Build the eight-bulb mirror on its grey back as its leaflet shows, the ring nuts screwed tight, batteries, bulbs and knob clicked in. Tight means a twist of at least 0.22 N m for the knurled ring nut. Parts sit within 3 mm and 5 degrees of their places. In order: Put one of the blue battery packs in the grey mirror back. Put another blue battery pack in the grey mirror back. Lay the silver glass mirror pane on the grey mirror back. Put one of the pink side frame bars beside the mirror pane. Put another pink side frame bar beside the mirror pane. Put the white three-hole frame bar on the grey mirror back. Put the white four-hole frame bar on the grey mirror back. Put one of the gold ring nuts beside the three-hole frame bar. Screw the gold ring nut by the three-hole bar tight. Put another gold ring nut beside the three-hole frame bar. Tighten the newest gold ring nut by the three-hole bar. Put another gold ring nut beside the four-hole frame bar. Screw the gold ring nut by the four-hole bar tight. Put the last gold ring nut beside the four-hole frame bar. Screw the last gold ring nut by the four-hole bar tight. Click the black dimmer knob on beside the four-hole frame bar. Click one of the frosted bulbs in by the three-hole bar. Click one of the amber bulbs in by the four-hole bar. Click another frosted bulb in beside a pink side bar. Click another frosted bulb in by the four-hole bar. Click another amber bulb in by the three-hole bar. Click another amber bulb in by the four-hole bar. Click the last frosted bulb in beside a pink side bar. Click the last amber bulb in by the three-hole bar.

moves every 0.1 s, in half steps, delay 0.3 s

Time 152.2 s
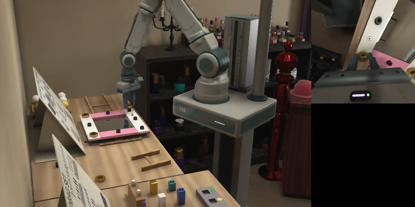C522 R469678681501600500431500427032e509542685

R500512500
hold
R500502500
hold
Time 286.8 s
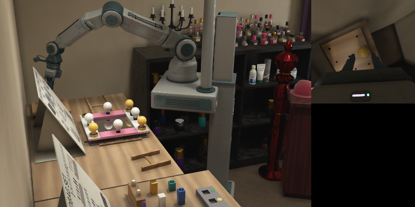C522 R364673720478598500499500600050e451572702

R490562501
R490550501
R496530500
hold
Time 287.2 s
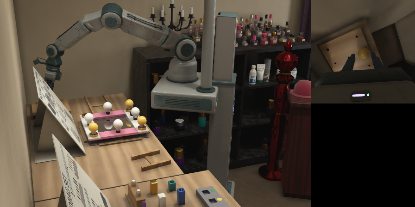C522 R364678720478598500499500600050e449575703

R498500499
hold
R500500500500500500460
R500502500500500500460
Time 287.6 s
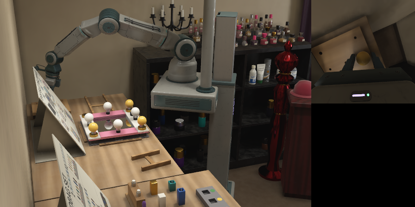C522 R362685720478598500499500600050e447580703

R500500500500500500460
R500500500500500500490
R500500500500500500490
R500500500500500500490
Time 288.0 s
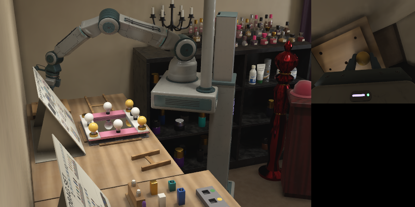C522 R362685720478598500499500600038e447580703

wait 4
R500476500e505490492
R505450496
R526432474500494500500
R553436446500486500500
R578450419501480498500
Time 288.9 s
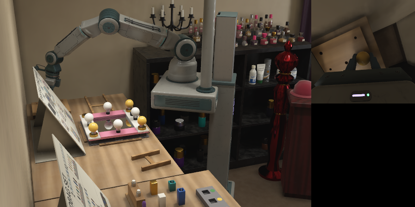C522 R362684720478598500499500600037e447580703

R592466405499478497500
R599480397499476497500
R601486398498476499500
R602492397500478500500e566448457
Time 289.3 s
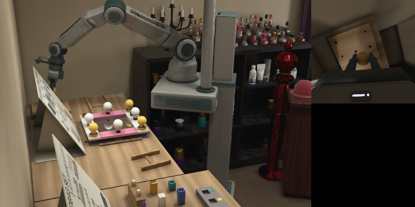C522 R371671710478597498491500600037e456565697

R600496396501478498500e564458456
R600502396501476498500e560466458
R597506396499476497500
R589514405498480499500
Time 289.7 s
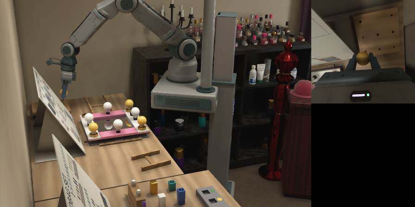C522 R391668690479598494475500597037e469552690

R576520418500482500500
R547516449500488500500
hold
hold
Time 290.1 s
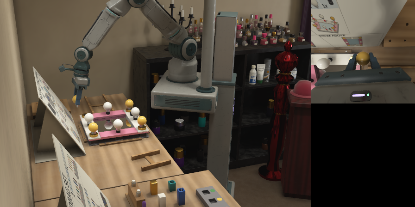C522 R411669669481598491460500591037e480547682

hold
hold
R509508504
R518518509
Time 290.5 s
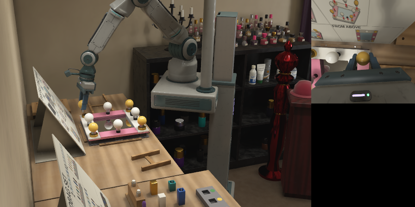C522 R417671663481598490455500589037e482546680

R515522510
R507518504
R502520501
R501524498
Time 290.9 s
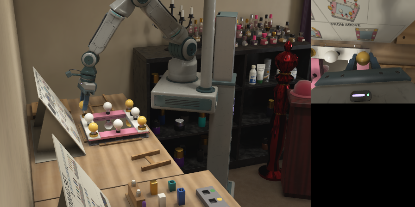C522 R419673664481598490455500589037e482546680

R500528500
R497528501
R498526499
R498528499
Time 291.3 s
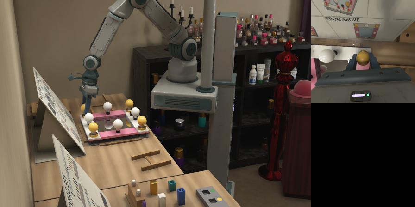C522 R420677664481598490455500589037e479548680

hold
hold
R500512500
R500500500
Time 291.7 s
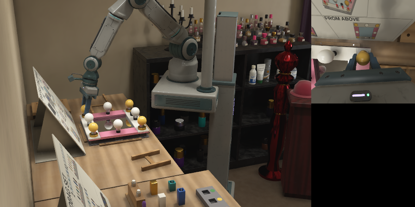C522 R419678664480597490455500589037e479548681

R502496501
hold
hold
R500498500500500500513
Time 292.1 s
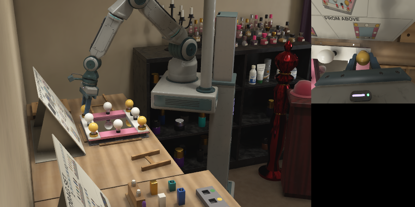C522 R419678664481598490455500589037e479548681

hold
R502500501
hold
hold
hold
